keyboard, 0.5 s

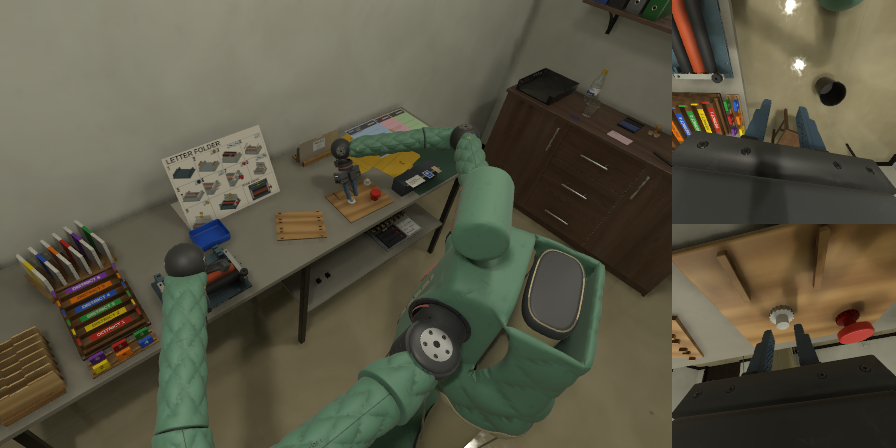R 180 1203 1322, 32 86 -39, 77 1 64, 29. L -261 947 556, 1 100 -1, 47 -1 -88, 36. Base. Camera 2052, 7 72 69, 100 -9 0

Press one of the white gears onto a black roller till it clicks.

R> f12
